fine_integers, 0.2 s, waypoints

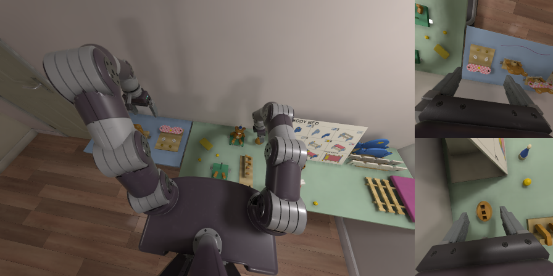R 553 -292 93, 1 -36 -93, -100 -3 1, 70. L 419 375 383, 0 0 -100, 0 100 0, 94. Base. Camera 11 10 909, 50 7 -86, 14 -99 0
55269,-29228,9283,20480,-19869,3814,7007,41873,37479,38345,-1,-31400,18,9400,0,0,0

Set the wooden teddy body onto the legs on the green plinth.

55367,-29288,8994,20501,-19837,3882,7007,41895,37505,38325,-1,-31405,15,9400,77,69,1
